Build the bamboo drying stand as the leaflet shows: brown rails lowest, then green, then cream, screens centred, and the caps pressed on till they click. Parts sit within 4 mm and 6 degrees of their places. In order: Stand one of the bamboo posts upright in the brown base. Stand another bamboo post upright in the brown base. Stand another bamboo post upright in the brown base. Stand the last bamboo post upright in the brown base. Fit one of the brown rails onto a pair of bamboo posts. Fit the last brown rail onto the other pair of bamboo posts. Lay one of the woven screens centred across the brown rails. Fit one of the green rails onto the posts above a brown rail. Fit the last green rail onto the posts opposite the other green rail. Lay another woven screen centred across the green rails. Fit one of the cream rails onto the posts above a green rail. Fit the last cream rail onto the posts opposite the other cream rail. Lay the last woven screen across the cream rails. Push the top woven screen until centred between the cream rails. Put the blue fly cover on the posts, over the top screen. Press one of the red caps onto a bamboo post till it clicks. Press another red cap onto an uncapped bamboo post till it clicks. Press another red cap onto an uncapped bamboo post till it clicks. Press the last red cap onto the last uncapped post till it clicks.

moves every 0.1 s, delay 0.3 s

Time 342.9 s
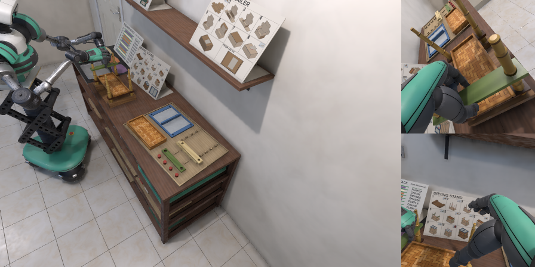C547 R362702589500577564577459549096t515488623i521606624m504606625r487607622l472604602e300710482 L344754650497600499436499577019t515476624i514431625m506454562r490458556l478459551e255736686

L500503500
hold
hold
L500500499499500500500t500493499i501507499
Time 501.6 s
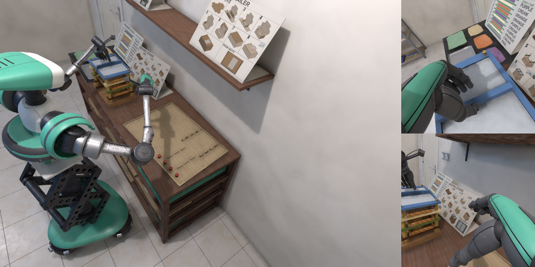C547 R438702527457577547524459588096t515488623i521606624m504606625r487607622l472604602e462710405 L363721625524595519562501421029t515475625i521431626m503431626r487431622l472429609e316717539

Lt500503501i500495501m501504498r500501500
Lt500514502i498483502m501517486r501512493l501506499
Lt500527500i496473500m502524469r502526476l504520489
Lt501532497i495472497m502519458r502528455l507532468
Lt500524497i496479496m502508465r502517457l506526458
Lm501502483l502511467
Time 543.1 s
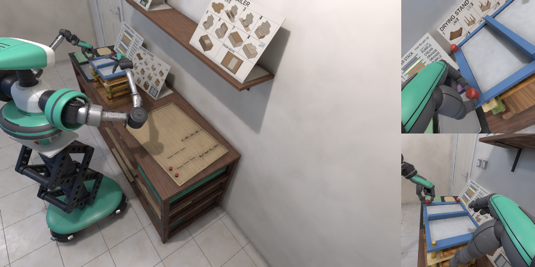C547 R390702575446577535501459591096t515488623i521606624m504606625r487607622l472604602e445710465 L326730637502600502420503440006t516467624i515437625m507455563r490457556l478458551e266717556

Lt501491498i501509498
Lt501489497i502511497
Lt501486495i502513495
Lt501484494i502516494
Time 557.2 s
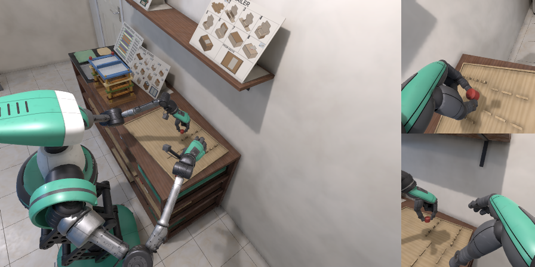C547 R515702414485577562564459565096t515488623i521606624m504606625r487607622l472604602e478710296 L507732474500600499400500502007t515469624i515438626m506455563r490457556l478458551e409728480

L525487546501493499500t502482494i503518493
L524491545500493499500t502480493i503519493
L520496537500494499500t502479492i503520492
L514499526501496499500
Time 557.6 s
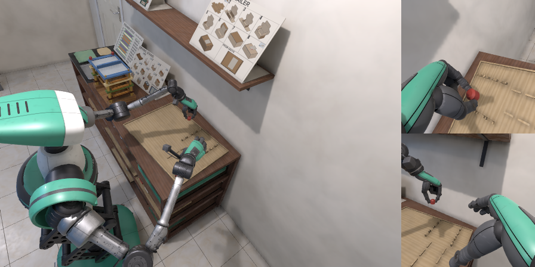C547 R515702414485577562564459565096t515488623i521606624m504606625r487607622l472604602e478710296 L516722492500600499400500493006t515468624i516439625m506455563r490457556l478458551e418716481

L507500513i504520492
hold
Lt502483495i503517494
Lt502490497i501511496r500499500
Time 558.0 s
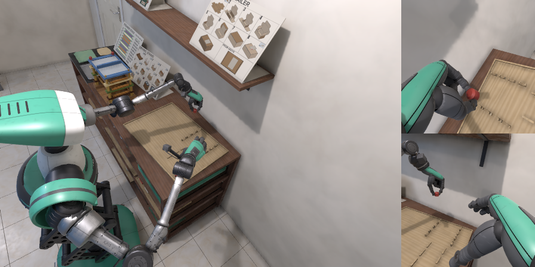C547 R515702414485577562564459565096t515488623i521606624m504606625r487607622l472604602e478710296 L523720505500600498401499487005t515467624i515439625m506455563r490457556l478458551e425705480

Lt502492498i499509497
hold
B500503503
B498512512
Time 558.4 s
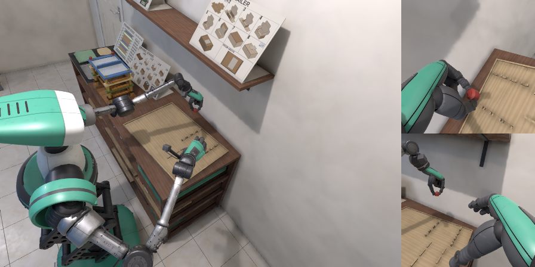C547 R515702414485577562564459565096t515488623i521606624m504606625r487607622l472604602e478710296 L523720505500600499401500486006t515468624i516439625m506455563r490457556l478458551e425705480

B496524524
B494536536
B493545545
B491549550
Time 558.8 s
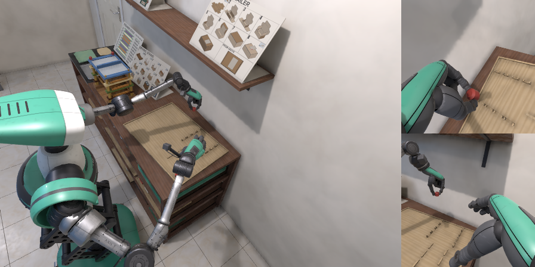C547 R514702416484576563563459566096t515488623i521606624m504606625r487607622l472604602e478710299 L521720508500600500401500485007t515469624i515439625m506455563r490457556l478458551e423705482

B491549550
B492545546
B494537538
B496526527
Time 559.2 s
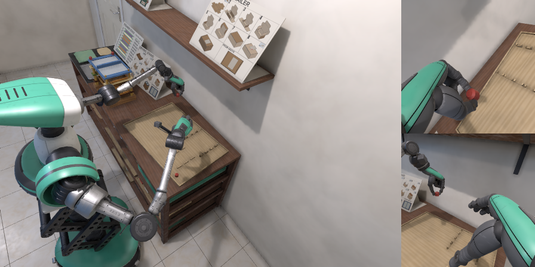C547 R495702452476577559553460574096t515488623i521606624m504606625r487607622l472604602e477710325 L490721543500600499404500471007t515469624i515439625m506455563r490457556l478458551e400705500

B498514514
B500511510
B502518518
B504533532
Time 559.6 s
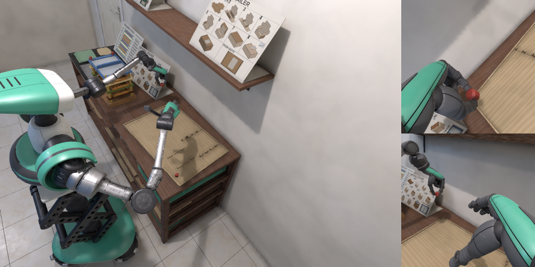C547 R479702473471577557546459579096t515488623i521606624m504606625r487607622l472604602e474710348 L465720564501600499407501462007t515469624i515439625m506455563r490457556l478458551e378705513

B504545544
B504553552
B504554554
B504550551
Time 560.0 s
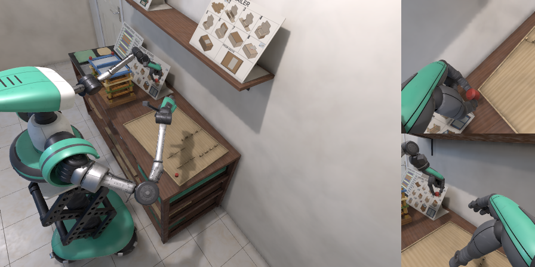C547 R472702486466576556541459581096t515488623i521606624m504606625r487607622l472604602e472710361 L452719576500600500410500456007t515469624i515439625m506455563r490457556l478458551e368705521

B503541542
B503529530
B502515515
hold
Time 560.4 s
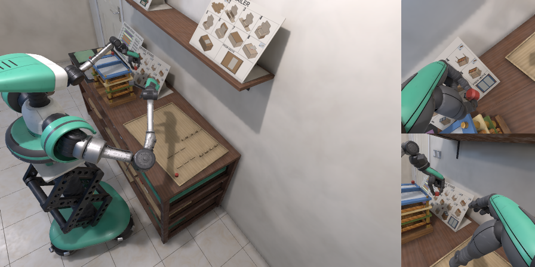C547 R444702522459577549528460587096t515488623i521606624m504606625r487607622l472604602e466710395 L411721607501600499417500443007t515469624i515439625m506455563r490457556l478458551e339705538

L504499497
hold
hold
hold
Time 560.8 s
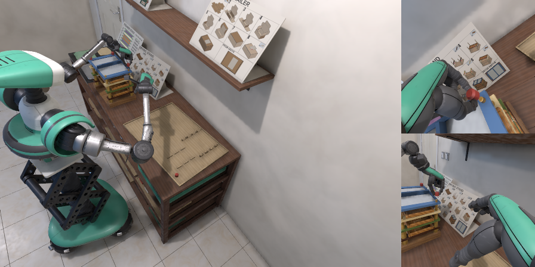C547 R437702529457577547525459588096t515488623i521606624m504606625r487607622l472604602e462710407 L400721613501600499420500440007t515469624i515439625m506455563r490457556l478458551e327705543

hold
hold
hold
hold
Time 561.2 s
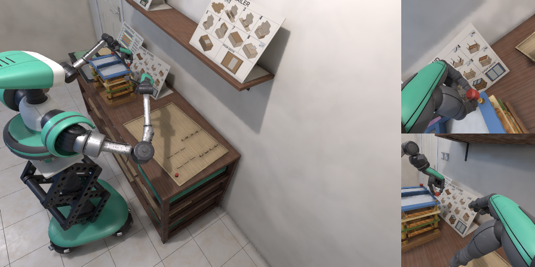C547 R438702529457577548525459588096t515488623i521606624m504606625r487607622l472604602e462710407 L401720613501600499420500440007t515469624i515439625m506455563r490457556l478458551e328705543

hold
L497504500502500500500
L496509500505500500500
L496514499505499501500
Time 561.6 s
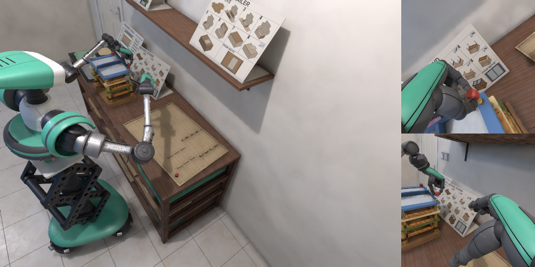C547 R438702528457577548525459588096t515488623i521606624m504606625r487607622l472604602e462710407 L401720612501600499420500440007t515469624i515439625m506455563r490457556l478458551e328705543

L498514499
L499509499501500500500
hold
hold
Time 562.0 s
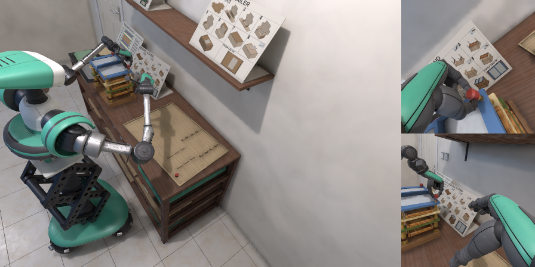C547 R438702528457577548525459588096t515488623i521606624m504606625r487607622l472604602e462710407 L400724613500600504420503440007t515469624i515439625m506455563r490457556l478458551e325709542

L499500500500500499500
L499502501
L499505501
L500506500
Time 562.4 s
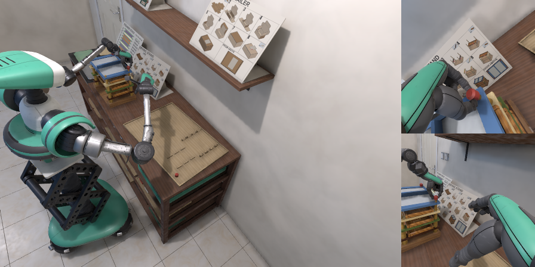C547 R438702528457577548525459588096t515488623i521606624m504606625r487607622l472604602e462710407 L400726613500600505420503440007t515469624i515439625m506455563r490457556l478458551e324711542

L500504500
hold
hold
hold
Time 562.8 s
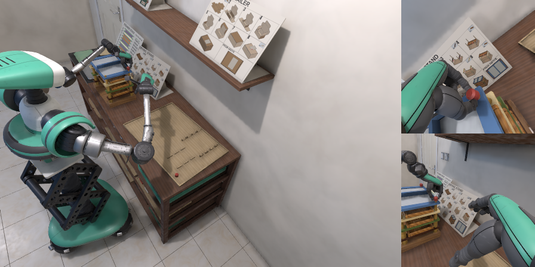C547 R438702528457577548525459588096t515488623i521606624m504606625r487607622l472604602e462710407 L400728613501600505420504440007t515469624i515439625m506455563r490457556l478458551e323712542

L500502500
L500505500
L500507499
L500506499
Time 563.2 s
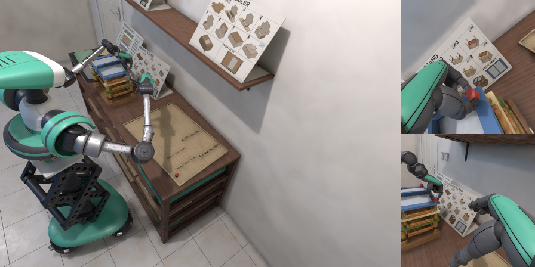C547 R438702528457577548525459588096t515488623i521606624m504606625r487607622l472604602e462710407 L399728613501600505420504440007t515469624i515439625m506455563r490457556l478458551e323712542

Lt501490497i502510497
Lt501487496i502512496
L500501501t501485495i502514495
L500498501t502483494i503516494
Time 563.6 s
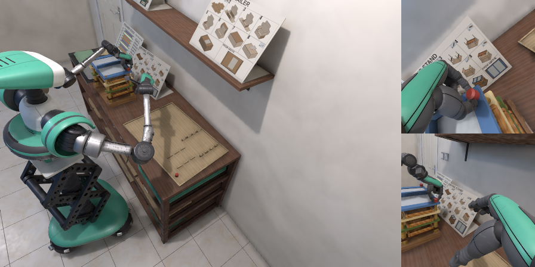C547 R438702528457577548525459588096t515488623i521606624m504606625r487607622l472604602e462710407 L400730613501600506420504440007t515468624i515439625m506455563r490457556l478458551e323713542

L500497500t502481493i503518493
L500495499t501488497i502512497
Lt500492498i501508498
L499495500500500499500t501490497i502511497
Lt501487496i502513495
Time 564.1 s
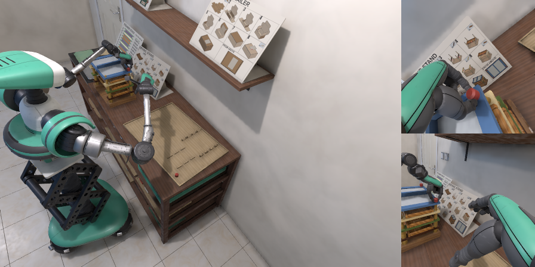C547 R438702528457577548525459588096t515488623i521606624m504606625r487607622l472604602e462710407 L400730613501600505420504440006t515467624i516439625m506455563r490457556l478458551e323713542

Lt501484495i502516494
L500498499t502482494i503517494
Lt502479492i503520492
L500500499
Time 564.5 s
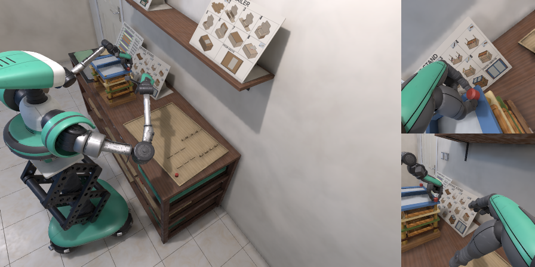C547 R438702529457577548525459588096t515488623i521606624m504606625r487607622l472604602e462710407 L399729613501600505420504440007t515468624i516438625m506455563r490457556l478458551e323713542

L500501499t502483495i503516495
L500501499t500495499i501506499
Lt500501500i500499500
Lt500502500
Lt500502500i500499500
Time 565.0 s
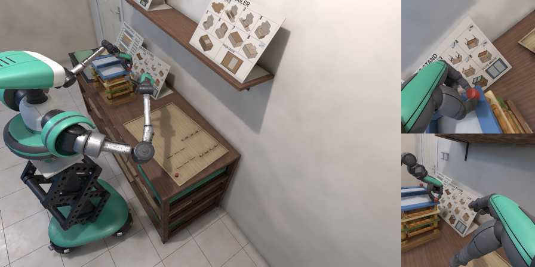C547 R438702529457577548525459588096t515488623i521606624m504606625r487607622l472604602e462710407 L400730613502600505420504440005t515467624i515439625m506455563r490457556l478458551e323713542

Lt500502500i500498500
Lt500506500i500494500m500500502r500501501l500501501
Lt500507500i500493500r500501502
Lm500501507r500502506l501502505
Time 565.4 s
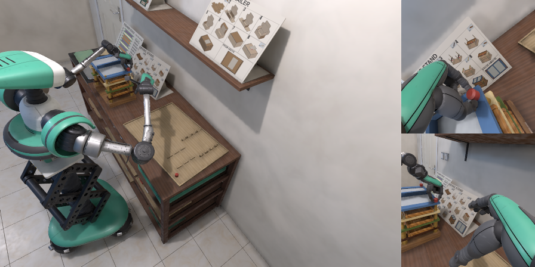C547 R438702528457577548525459588096t515488623i521606624m504606625r487607622l472604602e462710407 L400729613502600505420504440009t515470624i515437625m506455563r490457556l478458551e323713542

Li500497500m500500506r500501504l501501504
Lm500500506r500502507l501501506
Lm500500505r500501505
L500498500m500501504l500501504
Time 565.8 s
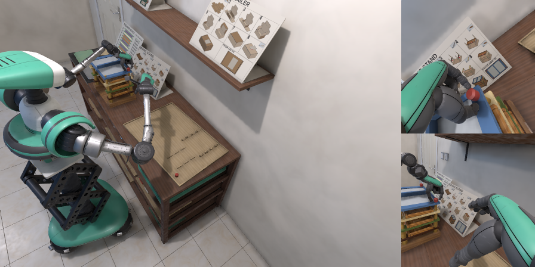C547 R438702528457577548525459588096t515488623i521606624m504606625r487607622l472604602e462710407 L400729613502600505420504440019t515477624i515430626m506456567r490458559l478460554e323713542

L500491500r500500502l500500502
L501482497500501500500t500501500i499499500
L507478483500505500500
L513480468500510501500i500499500
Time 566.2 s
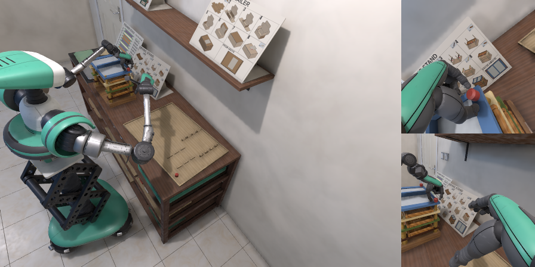C547 R438702528457577548525459588096t515488623i521606624m504606625r487607622l472604602e462710407 L400729613502600505420504440020t515477624i515429626m506456573r490460565l479461558e323713542

L518488457499513501500
L520495453499514501500
L521500451499515501500
L520502450499516501500
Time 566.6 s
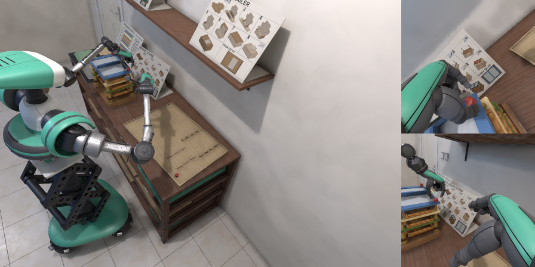C547 R438702528457577548525459588096t515488623i521606624m504606625r487607622l472604602e462710407 L402722607502600505416504446021t515478624i515428626m506457574r490460566l478461559e324712542

L520505450499516501500
L520510451499515501500
L520516453498514501500
L519521455498513500500
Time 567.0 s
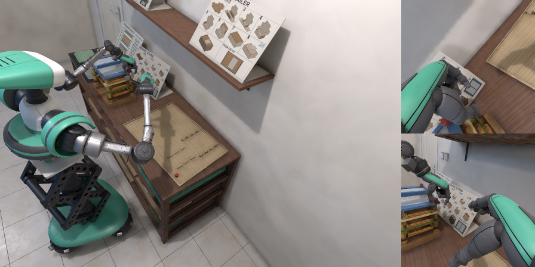C547 R438702528457577548525459588096t515488623i521606624m504606625r487607622l472604602e462710407 L412721585501600504406503467021t515478624i515428626m506457574r490460566l479461559e326716540

L518527458499513500500
L516533462499512500500
L514538466499511501500
L513541470499509500500
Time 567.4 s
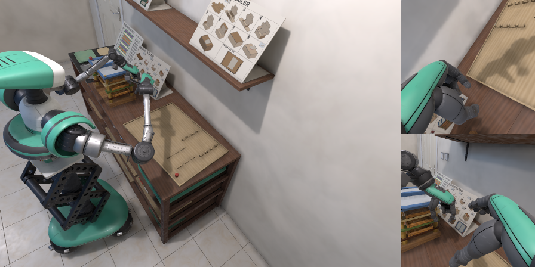C547 R438702528457577548525459588096t515488623i521606624m504606625r487607622l472604602e462710407 L421728566501600502401501486021t515478624i515428626m506457574r490460566l479461559e329722536

L512544472499508500500
L511545473499508500500
L511545474500508500500
L511544474500508500500
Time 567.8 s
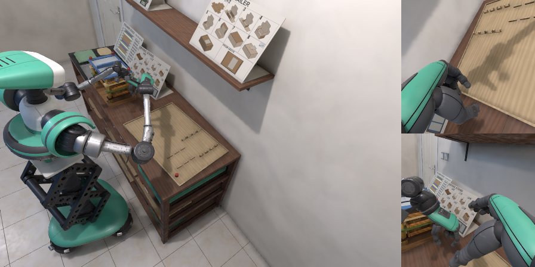C547 R438702528457577548525459588096t515488623i521606624m504606625r487607622l472604602e462710407 L427744552501600501400500501021t515478624i515428626m506457574r490460566l479461559e330730530

L511544474499508500500
L510542475499507500500e501508492
L508534479499506500500e499502498
L505523487500504500500e499500500
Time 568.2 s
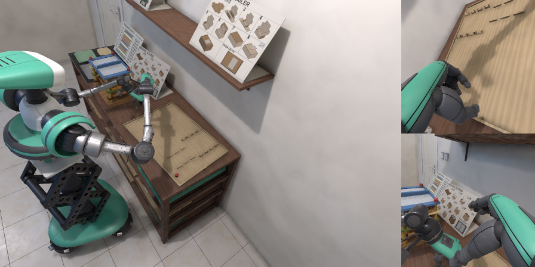C547 R438702528457577548525459588096t515488623i521606624m504606625r487607622l472604602e462710407 L432763542500600501401500513021t515478624i515428626m506457574r490460566l479461559e330737524

L503511494
hold
hold
hold
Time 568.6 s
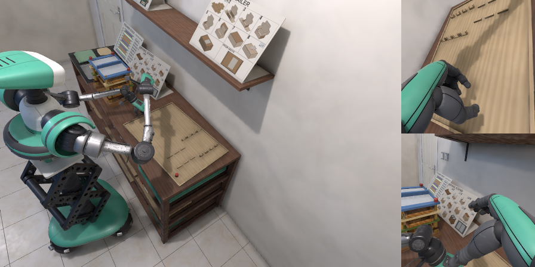C547 R438702528457577548525459588096t515488623i521606624m504606625r487607622l472604602e462710407 L435776534499600500402499520021t515478624i515428626m506457574r490460566l479461559e331738522

hold
L499500500
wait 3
B500498497
B500490488
B499479474
B499468461
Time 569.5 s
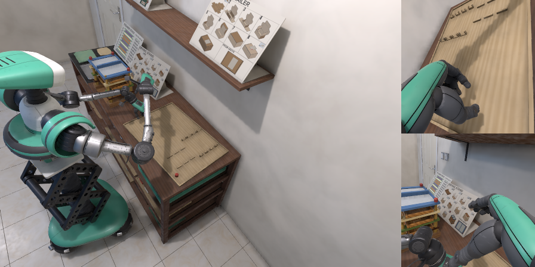C547 R438702528457577548525459588096t515488623i521606624m504606625r487607622l472604602e462710407 L435776534500600500402500520021t515478624i515428626m506457574r490460566l479461559e331739522

B498460449
B497452440
B496447433
B496444430
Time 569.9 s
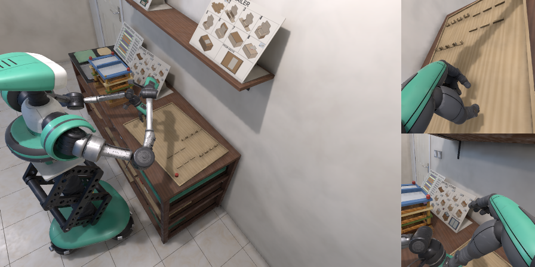C547 R449702518461577550530460586096t515488623i521606624m504606625r487607622l472604602e466710394 L447776524500600500404500526021t515478624i515428626m506457574r490460566l479461559e342739518

B496444429
B496446432
B496450438
B497457446
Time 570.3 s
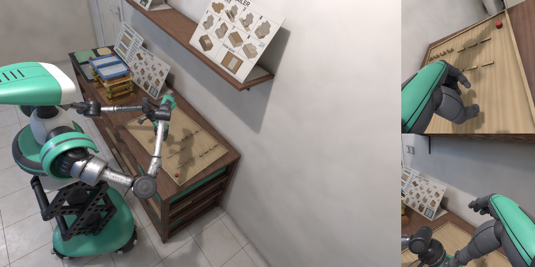C547 R475702487469577556544459580096t515488623i521606624m504606625r487607622l472604602e471710358 L473776493500600500409500541021t515478624i515428626m506457574r490460566l479461559e373739502

L498499502 B499466457
B499477470
B500488485
hold
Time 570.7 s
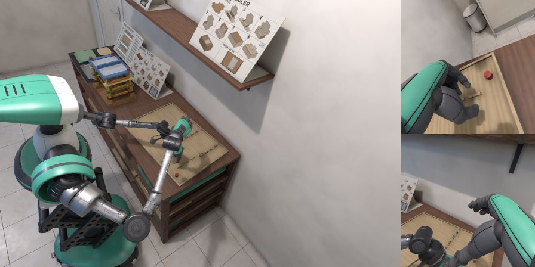C547 R500702441481577561559459569096t515488623i521606624m504606625r487607622l472604602e470710322 L499776448499600501419499559021t515478624i515428626m506457574r490460566l479461559e399739481

hold
hold
hold
hold
